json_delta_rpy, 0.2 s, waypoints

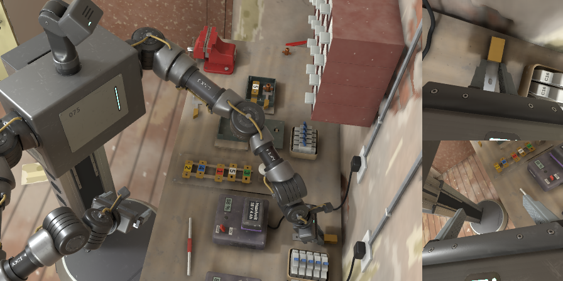R 354 -97 283, -30 69 -66, 94 32 -10, 110. L 757 326 16, 43 33 -84, 61 -80 0, 24. Base. Camera 974 -463 1431, -41 47 -78, 74 67 1

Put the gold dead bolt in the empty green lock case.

{"right": {"position": {"x": 0.1, "y": -0.1, "z": 0.0}}, "left": {"position": {"x": 0.1, "y": -0.1, "z": 18.5}, "rotation": {"roll": 0.0, "pitch": -0.1, "yaw": 0.0}, "grip": 0.00}, "base": {"forward": -0.2, "left": 0.0, "turn_left": 0.0}}
